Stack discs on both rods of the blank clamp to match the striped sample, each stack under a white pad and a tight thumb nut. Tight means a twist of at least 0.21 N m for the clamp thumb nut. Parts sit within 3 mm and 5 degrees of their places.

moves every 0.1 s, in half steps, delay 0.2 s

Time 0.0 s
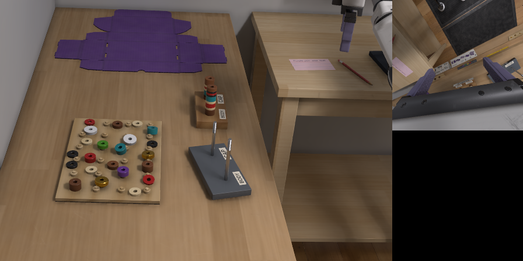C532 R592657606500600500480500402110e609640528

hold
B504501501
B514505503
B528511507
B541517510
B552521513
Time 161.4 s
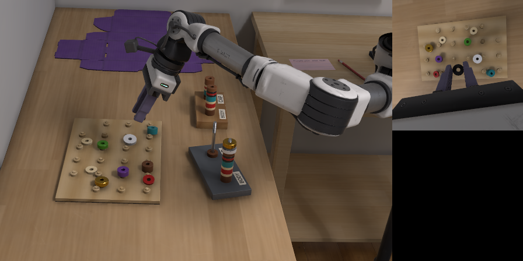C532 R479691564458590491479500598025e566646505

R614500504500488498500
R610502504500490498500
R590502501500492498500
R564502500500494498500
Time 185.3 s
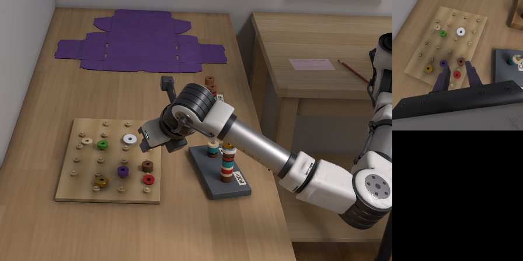C532 R482702543469575559585495552035e583690493

hold
hold
hold
hold
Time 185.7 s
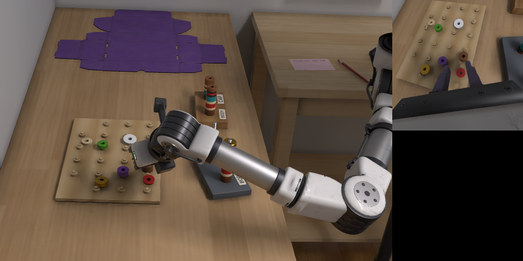C532 R481708542473574562589494546035e582693494

R500510500
R502524500502500500500
R504538500
R504540500502500502500
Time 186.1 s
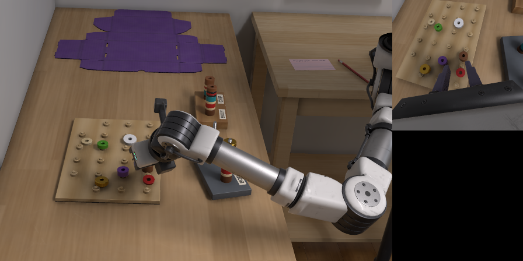C532 R481710542472574562588494546035e582694494

R502536502
R502526500
R500514500
hold
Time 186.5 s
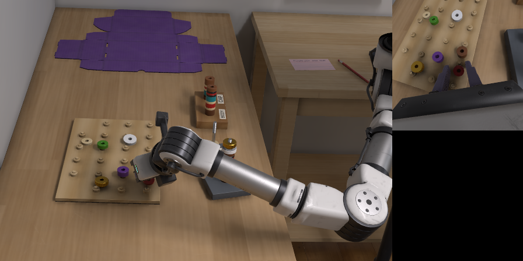C532 R481717542472573562589495546035e584698495

hold
R500500500500500500484
hold
hold
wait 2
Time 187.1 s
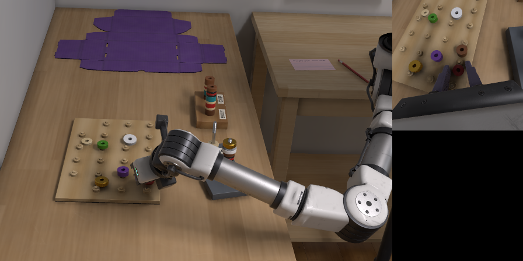C532 R481717542472573562588495546033e584699495

hold
R500496500
R500482500
R500464500
R500456500
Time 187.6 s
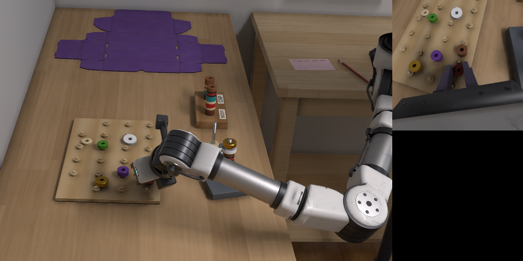C532 R481717542472573562588495546025e584699495

R500458500
R500474500
hold
hold
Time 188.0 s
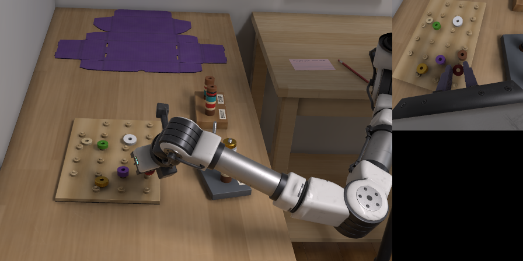C532 R481710542472573562588495546025e583695494

hold
R504480504500492498500
R510460508498484498500
R517444517494472498500e521476485
R523444521492466496500e523468483
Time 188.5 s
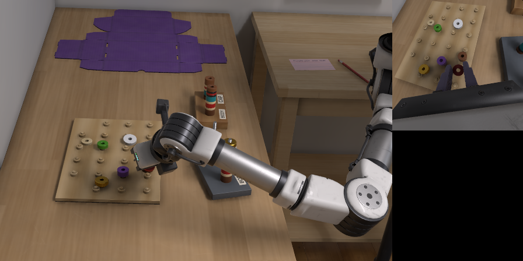C532 R482706542470573561587494549025e584692493

R525450525492462496500
R527458523494460494500
R527470523494460494500
R527478523494460494500
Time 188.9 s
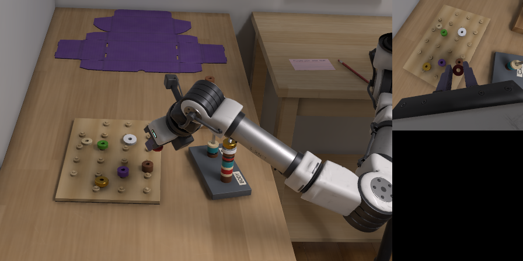C532 R485696546460577551575495566025e588687490

R527484523494460494500
R527488523494460492500
R527492523494460492500
R529496523494460492500
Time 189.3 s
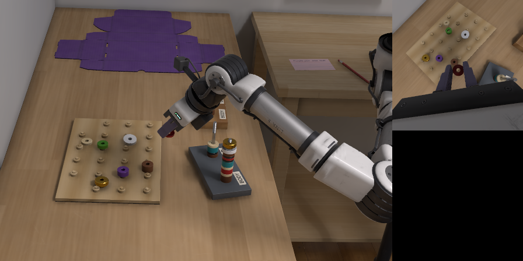C532 R491691551451581532550496586025e592676488

R531498523494460492500
R531500523496460490500
R531502523496460490500
R529504521496460490500
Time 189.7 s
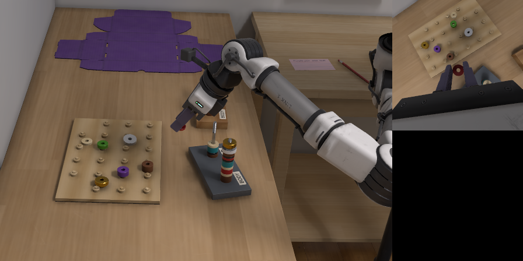C532 R497690556448584515524498597025e590667488

R531504523496460490500
R531502523498460490500
R533502525498460490500
R531502523500460490500
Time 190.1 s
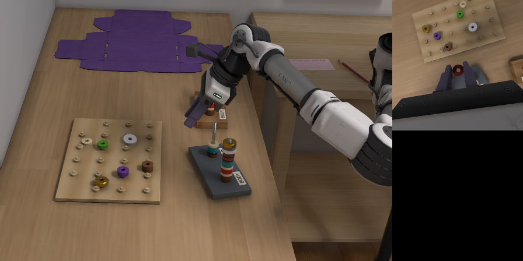C532 R503691560451587501500499600025e586660490

R525502519500468492500
R518502513500478494500
R510500506500488496500
hold
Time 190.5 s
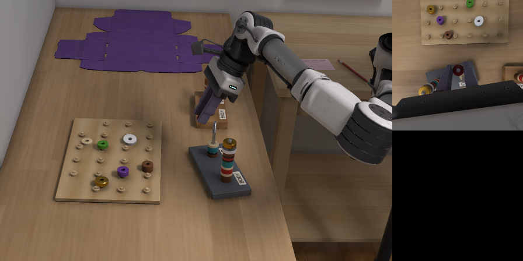C532 R509691565458590488472500596025e578651495

hold
hold
R514504504
R526506509
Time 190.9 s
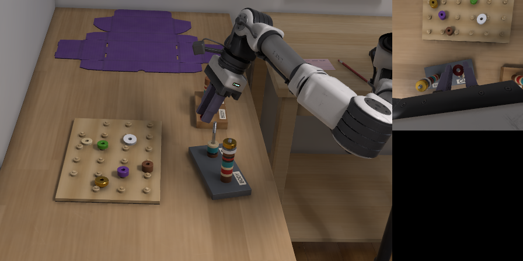C532 R510691565460591487469500595025e578650495

R530508509
R524508507
R514512504e500510498
R506516502e496514500
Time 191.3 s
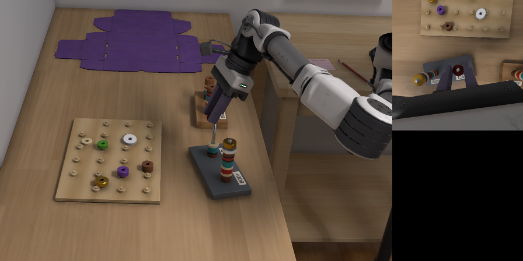C532 R514692567460591487469500595025e579651495

R500524502
R500534500
R500556500
R500574500
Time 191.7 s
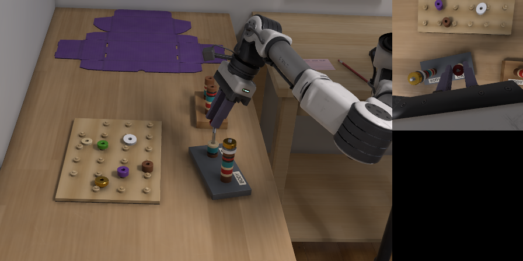C532 R515697567460591487469500595025e578654494

R500560500
R500532500500500500514
R500508500500500500510
hold
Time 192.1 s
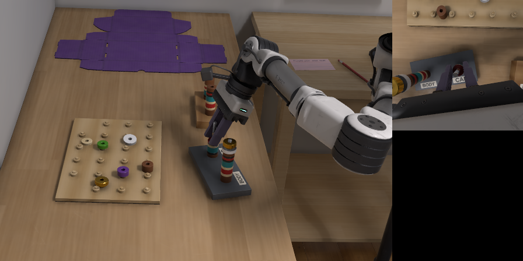C532 R515708567460591487469500595025e578658494

hold
hold
hold
hold
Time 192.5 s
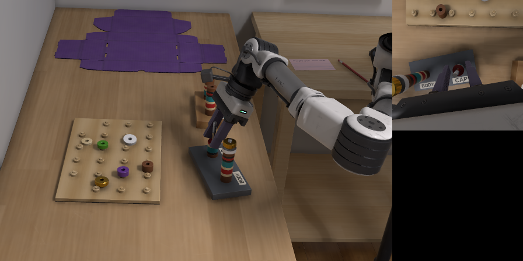C532 R515708567460591487469500595035e578659494

hold
R500480500
R500458500
R500426500
R498408500500498500500
R488398500500496500500
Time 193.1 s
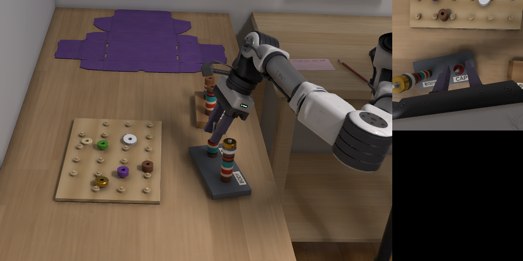C532 R515701567460591487469500595035e578655494

R474406501500492500500
R442436504500480500500
R414470509500470500500
R396496512498464500500
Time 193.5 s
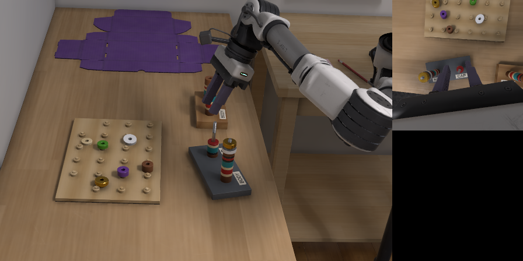C532 R512684567460591486465500594035e578647496

R392504512498464500500
R392508512500464502500
R394514510500464502500e428506568
R396524512500464502500
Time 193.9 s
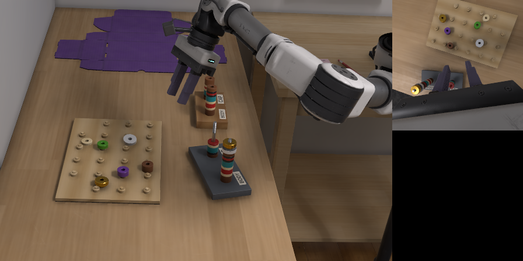C532 R492682569466591476444501583035e564641508

R398534512498466502500
R400542512498466502500
R404548511498468502500
R408558511500468502500
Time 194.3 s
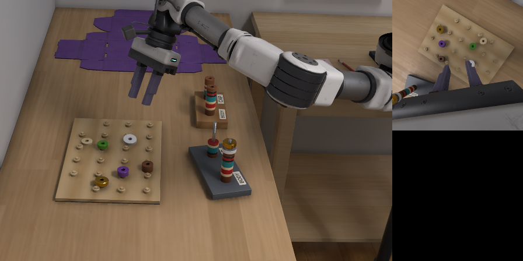C532 R469687572473591468424500565035e547644526

R414566511500470502500
R418572509498472502500
R426572509498476502500
R440560506498480502500
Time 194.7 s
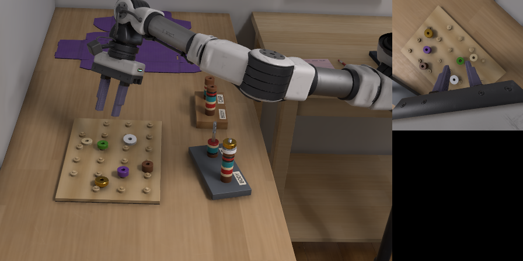C532 R452699574481591463412500547035e536652543

R458544505500486502500
R478522501
R492510500
hold
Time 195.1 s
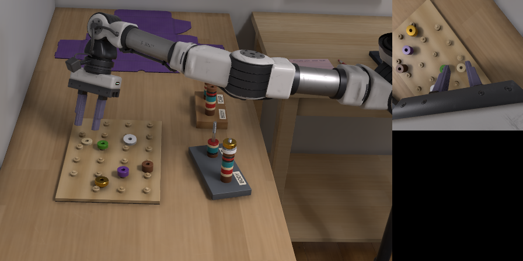C532 R443708575485591461407500537035e531657554

hold
R500502500
hold
R500504500
R500522502
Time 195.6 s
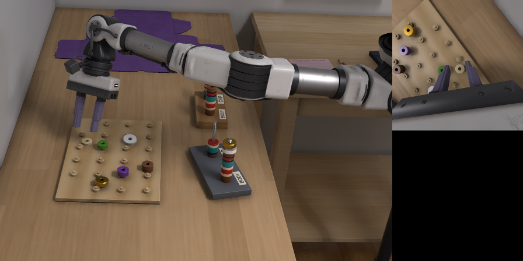C532 R442708575484591461407500537035e531658555

R500542504
R500548504
R500540502
R500522500
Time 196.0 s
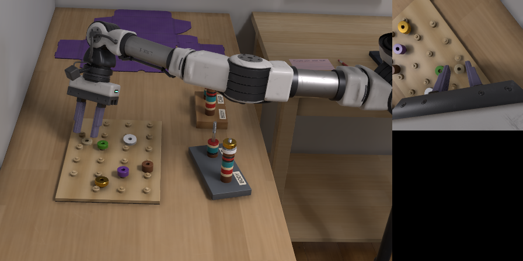C532 R442714575484591461407500537035e531660555

R500510498
hold
R500500500500500500484
hold
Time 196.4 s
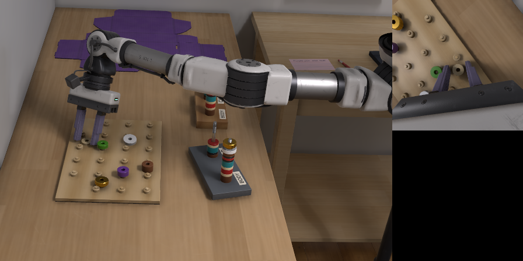C532 R442718575484591461407500538035e531663555

hold
hold
hold
hold
R500498500
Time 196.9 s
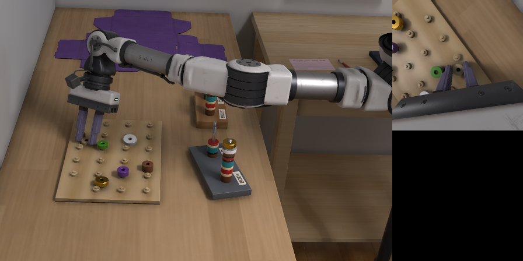C532 R442718575484591461407500538025e531663555

R500482500
R500464500
R500454500
R500458500
R500474500
